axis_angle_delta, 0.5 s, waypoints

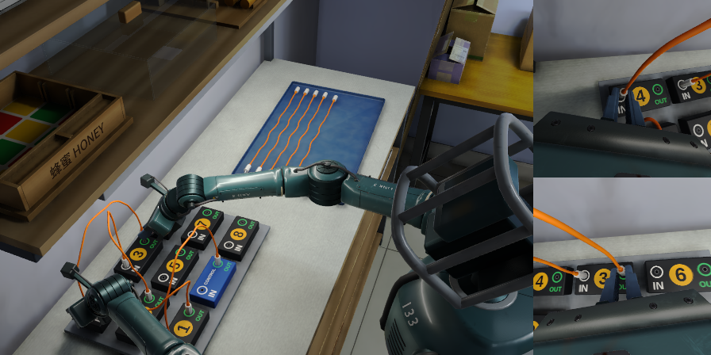R 761 -131 898, 63 9 -77, 15 -99 1, 12. L 759 105 897, 60 -23 -77, -36 -93 0, 13. Base. Camera 135 634 1882, 28 -70 -65, -93 -37 0

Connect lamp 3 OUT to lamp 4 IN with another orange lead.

right position: -0.2 0.1 -2.1; rotation: -0.12 0.98 -0.15 0.4; gripper: 0.0
left position: -0.1 0.1 -2.1; rotation: -0.40 0.91 0.06 0.2; gripper: 0.0
base: 0.0 0.0 0.0
